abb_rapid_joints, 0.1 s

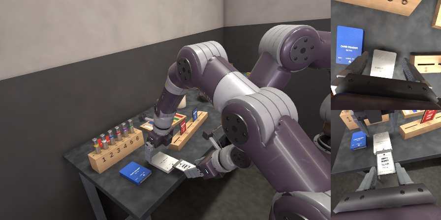R joints -51 16 49 105 -123 46 -11, 416 34 47, 79 1 -61, 2 -100 0, 53. L joints -18 50 1 86 -16 25 -147, 593 41 50, 35 1 -94, 2 -100 0, 94. Torso joints 685. Base. Camera 68 461 531, 66 -62 -41, -72 -68 -12
T_ROB_R: MoveAbsJ [-51.0,16.2,49.2,104.9,-123.3,46.5,-10.5], vmax, fine, tool0;
T_ROB_R: g_MoveTo 52.8;
T_ROB_L: MoveAbsJ [-18.3,50.1,0.7,86.1,-16.4,24.7,-146.5], vmax, fine, tool0;
T_ROB_L: g_MoveTo 94.0;
Set_torso [685.2];
Set_base [0.0,0.0,0.0];

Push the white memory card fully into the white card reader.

T_ROB_R: MoveAbsJ [-50.7,17.2,50.5,104.0,-124.7,47.3,-8.9], vmax, fine, tool0;
T_ROB_R: g_MoveTo 43.1;
T_ROB_L: MoveAbsJ [-18.4,52.1,2.0,85.4,-18.4,21.9,-144.3], vmax, fine, tool0;
Set_base [0.0,0.3,0.0];
